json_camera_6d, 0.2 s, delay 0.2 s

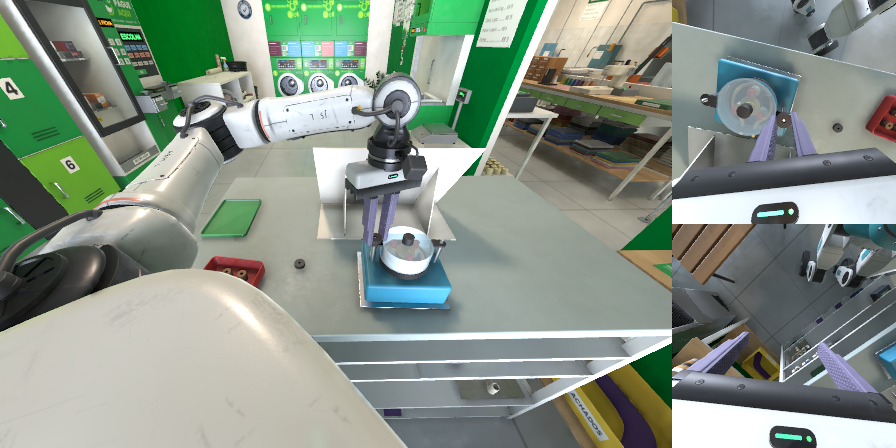R 466 216 28, 0 78 63, -67 -47 58, 128. L 84 26 479, 0 78 63, -93 23 -28, 25. Base. Head 48 39. Camera 1324, 0 -78 -63
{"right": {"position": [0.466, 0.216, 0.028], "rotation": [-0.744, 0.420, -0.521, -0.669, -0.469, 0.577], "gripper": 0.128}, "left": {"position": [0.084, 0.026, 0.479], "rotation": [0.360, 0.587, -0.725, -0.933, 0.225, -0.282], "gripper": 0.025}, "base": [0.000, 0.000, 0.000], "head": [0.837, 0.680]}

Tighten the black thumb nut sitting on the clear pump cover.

{"right": {"position": [0.466, 0.216, 0.028], "rotation": [-0.744, 0.420, -0.521, -0.669, -0.469, 0.577], "gripper": 0.128}, "left": {"position": [0.084, 0.026, 0.479], "rotation": [0.377, 0.583, -0.720, -0.926, 0.235, -0.294], "gripper": 0.015}, "base": [0.000, 0.000, 0.000], "head": [0.836, 0.680]}
